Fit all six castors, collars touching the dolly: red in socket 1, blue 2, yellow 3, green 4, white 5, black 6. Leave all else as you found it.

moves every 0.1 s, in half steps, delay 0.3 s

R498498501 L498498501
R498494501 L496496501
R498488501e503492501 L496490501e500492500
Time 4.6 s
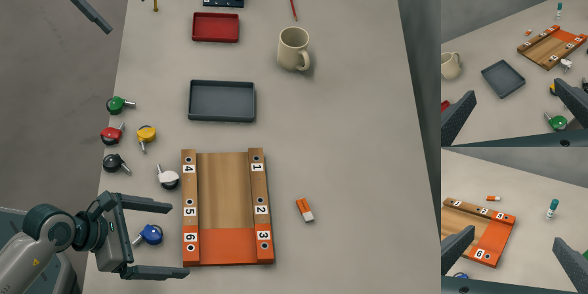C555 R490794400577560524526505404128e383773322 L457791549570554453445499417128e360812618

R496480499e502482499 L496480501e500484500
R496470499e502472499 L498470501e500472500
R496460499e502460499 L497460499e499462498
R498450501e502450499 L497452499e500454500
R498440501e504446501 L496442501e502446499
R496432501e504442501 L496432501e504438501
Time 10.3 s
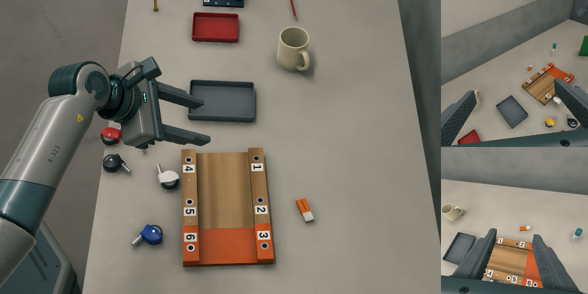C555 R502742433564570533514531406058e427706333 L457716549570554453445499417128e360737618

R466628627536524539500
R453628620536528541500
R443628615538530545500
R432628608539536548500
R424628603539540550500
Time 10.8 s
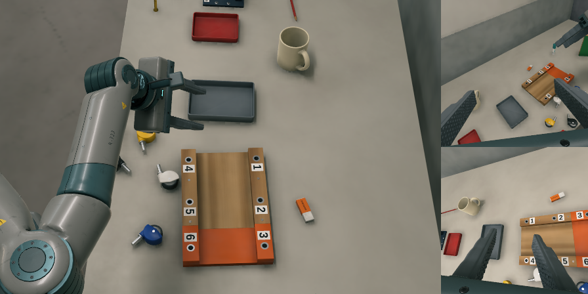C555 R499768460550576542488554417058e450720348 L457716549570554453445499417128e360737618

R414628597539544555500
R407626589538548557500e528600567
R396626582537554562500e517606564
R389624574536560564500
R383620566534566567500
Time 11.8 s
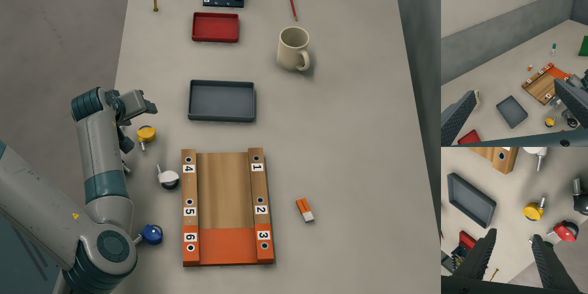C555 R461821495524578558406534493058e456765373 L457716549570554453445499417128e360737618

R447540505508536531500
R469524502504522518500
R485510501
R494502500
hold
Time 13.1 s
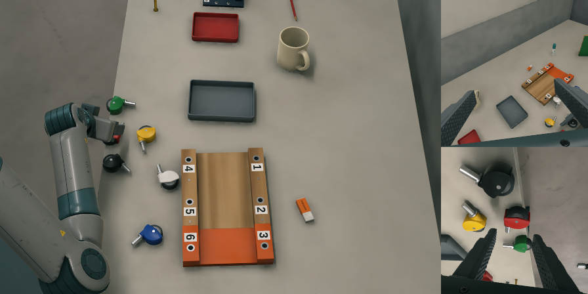C555 R445835499519579558405500531058e445783376 L457716549570554453445499417128e360737618

R500528506500498500500
R501544510
R502552512
R502550512
R501540508
R499524504
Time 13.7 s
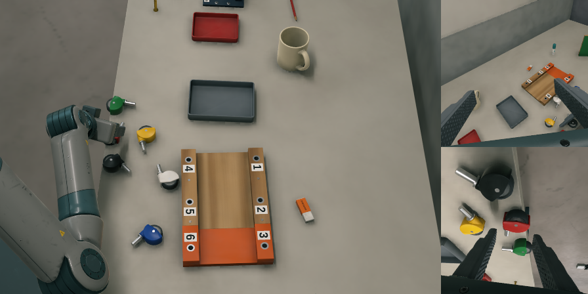C555 R445839500519579558405500530058e443785377 L457716549570554453445499417128e360737618

R497510503
hold
R498498501500500500460
R499498498500500500460
R499498498500500500460
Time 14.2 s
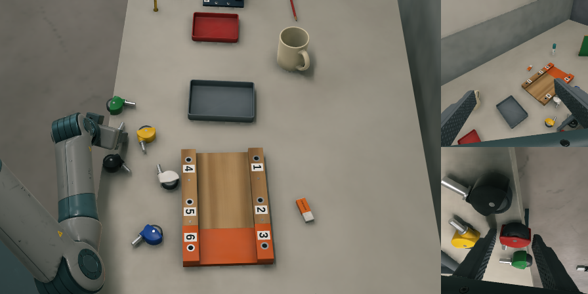C555 R445846502519579558405500530058e442787378 L457716549570554453445499417128e360737618

R498498501500500500490
R498498501500500500490
R498498501500500500490
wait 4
R497482499
R497464499
R500442500501498497500
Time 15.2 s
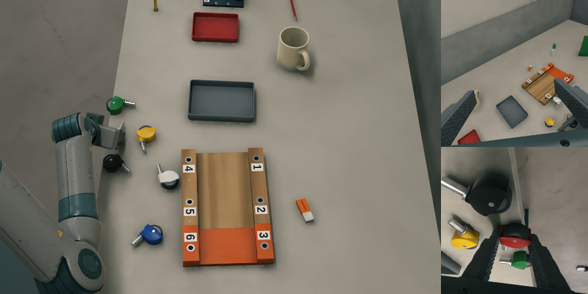C555 R445846502519579558405500530046e442787378 L457716549570554453445499417128e360737618

R504432499499496496500
R518438496496488487500
R539452491490478476500
R568470484482462457500
R598484479473446442500
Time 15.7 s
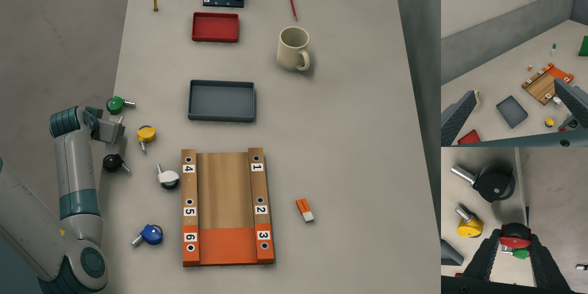C555 R446837501519579558404501529046e445784378 L457716549570554453445499417128e360737618

R627490469464434428500
R644490466454424418500
R658490461449422414500
R663488459442420412500
R665488457436422414500e544434511
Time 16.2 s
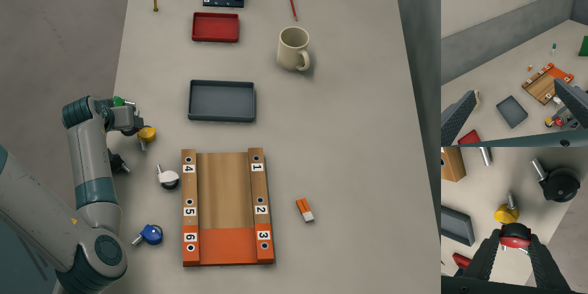C555 R464833497529580553408538493046e456771378 L457716549570554453445499417128e360737618

R667486456432422415500e540438512
R668486454427426417500e535446518
R668486454423428420500
R662486454421434425500
R650484456421442431500
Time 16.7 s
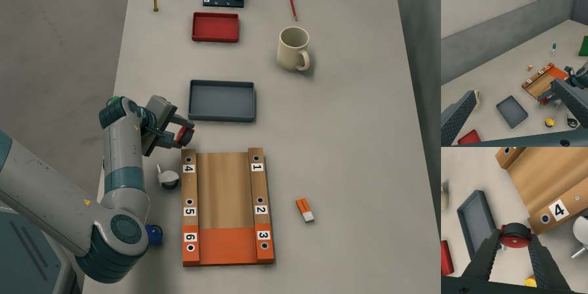C555 R498831488551576540465561429046e465757379 L457716549570554453445499417128e360737618

R624486462431454443500
R596488471444466457500
R561492480464478472500
R534492489478488484500
hold
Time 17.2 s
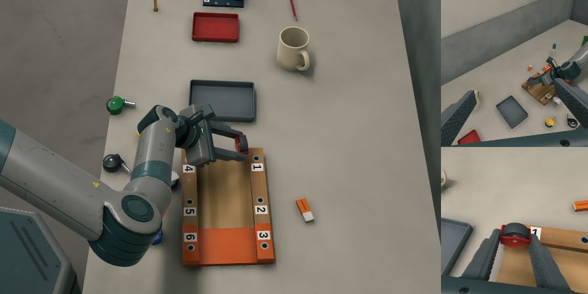C555 R530829479571565528523516404046e470750383 L457716549570554453445499417128e360737618

R504496499
hold
hold
hold
hold
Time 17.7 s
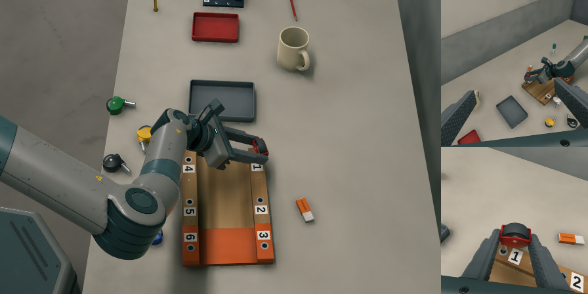C555 R536828477575562525531500405046e470750384 L457716549570554453445499417128e360737618

R496502501
R497506503
R497510503
R497510503
R496512501
R496512501
R496512499
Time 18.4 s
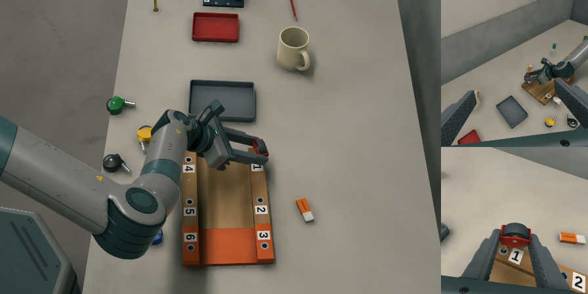C555 R536830477575562525531500405046e470751385 L457716549570554453445499417128e360737618

R496512499
R497512499
R498514501
R498512501500498500500
R498510501
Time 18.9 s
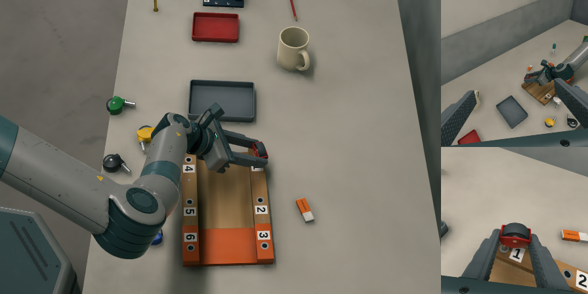C555 R536833477575561525531501405046e470753386 L457716549570554453445499417128e360737618

R496510501
R496512501
R496512501
R498512501
R498512501
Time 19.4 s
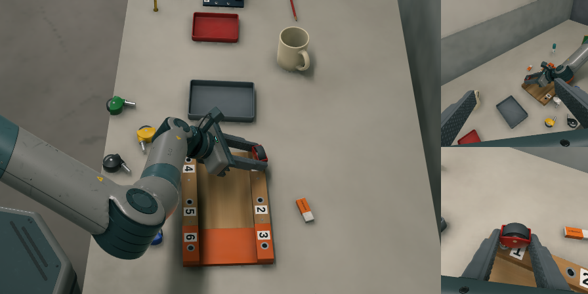C555 R536836477575562525532500405046e470754387 L457716549570554453445499417128e360737618

R498512501
R496514499
R496518501
R500498500500500500500
R498500501
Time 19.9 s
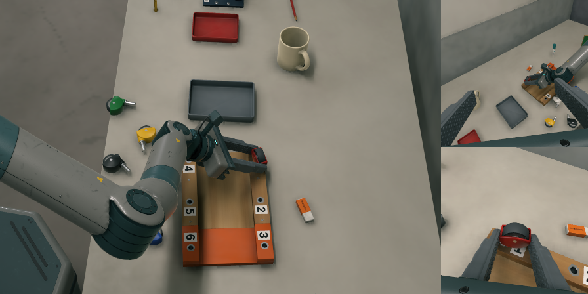C555 R536838477575561526532501405046e469756387 L456716549570554453445499417128e360737618

hold
hold
hold
hold
R498500501498500501512
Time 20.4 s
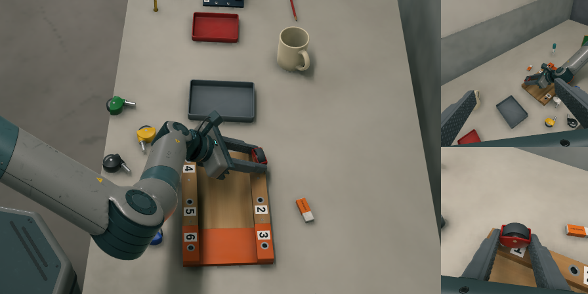C555 R536838477575561526532501405046e469756387 L457716549570554453445499417128e360737618

hold
hold
R497496499
R496494499
R496482499
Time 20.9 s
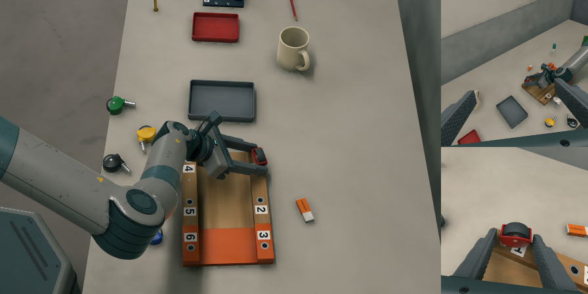C555 R536838477575561525532500405058e469756388 L457716549570554453445499417128e360737618

R496466499
R497444499
R495428497498502501500
R484430484491504505500
R472440467481508513500
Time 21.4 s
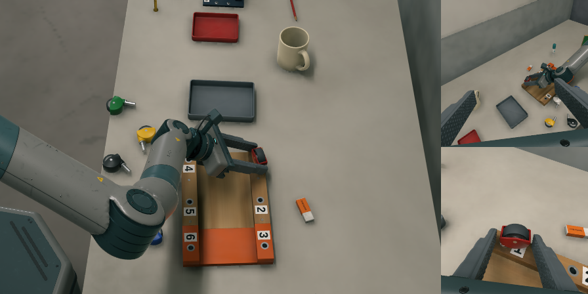C555 R536835477575561525532500405058e470753386 L457716549570554453445499417128e360737618

R444470438466512524500
R417498411449516538500
R383524387434512557500
R357536372426504577500
R337540368429492592500
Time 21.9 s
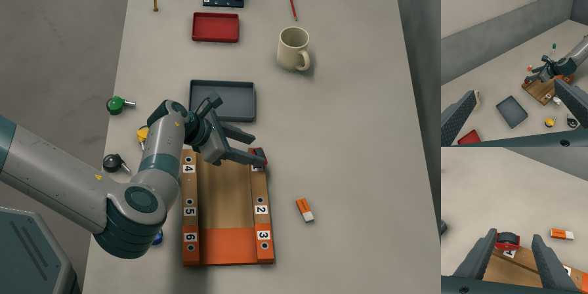C555 R529825469569572510526488404058e471745383 L457716549570554453445499417128e360737618

R323540370436482607500e509476508
R322536381451472615500e504484501
R331528395466468616500e499498498
R355520417481468603500e497508497
R385514438492472585500e499510503
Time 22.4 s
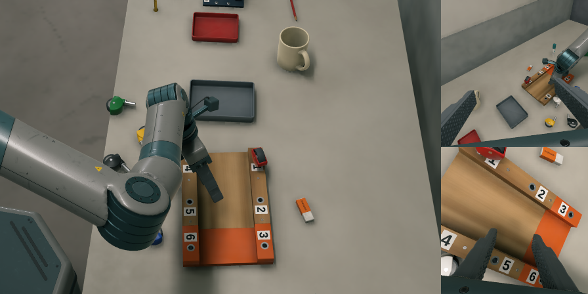C555 R501832445522594475544467416058e473739383 L457716549570554453445499417128e360737618

R422508460498480558500e499512504
R455504477499490536500
R475502489499496517500
hold
hold
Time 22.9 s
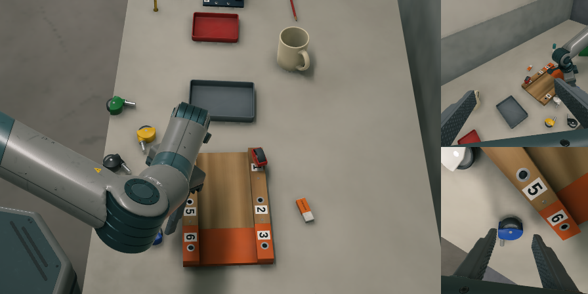C555 R476837431470588464572496431058e472740382 L457716549570554453445499417128e360737618

hold
R497508497500498500500
R496522493
R492536490
R490542489
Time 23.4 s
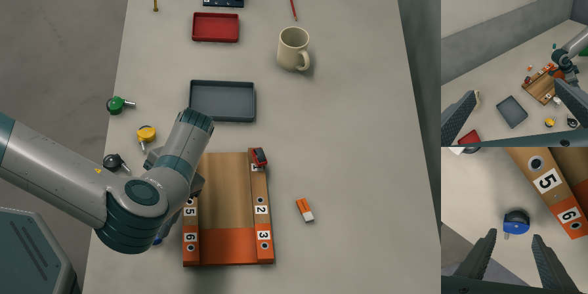C555 R474837430466587463573500432058e472741382 L457716549570554453445499417128e360737618

R489540491
R492532494
R492518496
hold
hold
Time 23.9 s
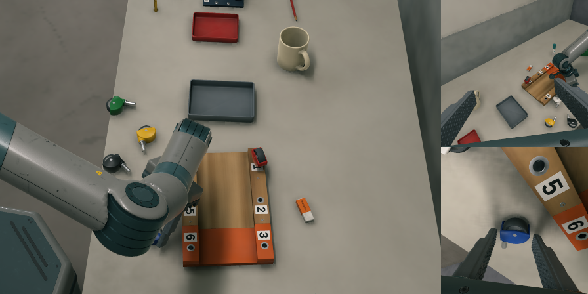C555 R473845428466586463574500432058e471744383 L457716549570554453445499417128e360737618

R498498501500500500460
R498498501500500500460
R498498501500500500460
R498498501500500500490
R498498501499500498490
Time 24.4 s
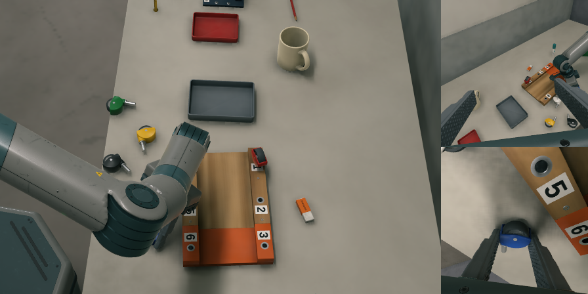C555 R472846428466587463574500432046e471745383 L457716549570554453445499417128e360737618

R498498501499500498490
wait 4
R498482501
R498466501
R500444500
R503432501501502496500
